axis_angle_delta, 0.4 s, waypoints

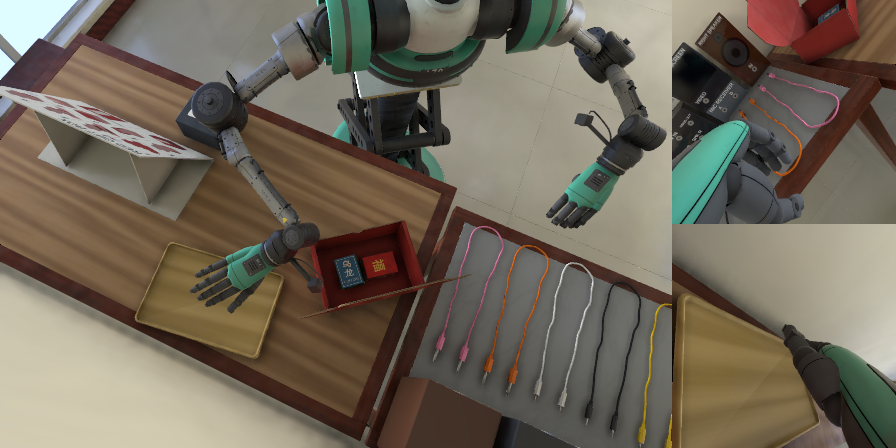R 498 -517 55, -15 -37 -92, 43 -86 27, 15, tips 57 103 74, 24 130 110, 4 137 116, -17 144 97, -40 123 85. L 480 240 109, 12 -2 -99, -58 81 -9, 35, tips 15 -22 124, 21 -72 125, 4 -72 125, -12 -72 121, -27 -74 109. Base. Camera 720 -365 975, -32 9 -94, 19 98 3

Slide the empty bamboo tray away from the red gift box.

right gripper: 0.0; thumb: 0.0 0.0 0.0; index: -0.2 -1.7 1.1; middle: 0.0 -2.1 0.9; ring: 0.0 0.0 0.0; little: 0.0 -0.1 0.1
left position: 0.0 0.0 0.0; gripper: 3.5; thumb: 0.1 0.0 0.1; index: 0.1 0.0 0.0; middle: 0.0 0.1 0.0; ring: 0.0 0.0 0.1; little: 0.0 0.0 0.0
base: 0.0 0.0 0.0
